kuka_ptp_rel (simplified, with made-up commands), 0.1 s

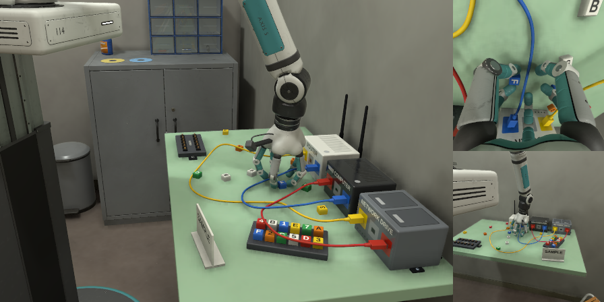R joints -13 70 84 22 30 -86, 585 172 20, -8 17 -98, 18 97 15, 51, tips 0 -35 146, 31 -10 146, 19 26 146, -19 26 146, -31 -11 146. Torso joints 861. Base. Camera 658 -753 472, -20 90 -39, 97 23 1

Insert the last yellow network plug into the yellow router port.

PTP_REL {A1 -0.10, A2 -0.02, A3 0.09, A4 0.07, A5 -0.09, A6 0.02}
GRIP(40.8)
SET_thumb({thumb_x 0.0, thumb_y -1.8, thumb_z 0.9})
SET_index({index_x 4.2, index_y -1.1, index_z 1.5})
SET_middle({middle_x 2.4, middle_y 3.2, middle_z 1.5})
SET_ring({ring_x -2.6, ring_y 3.8, ring_z 1.5})
SET_little({little_x -3.7, little_y -1.1, little_z 1.6})
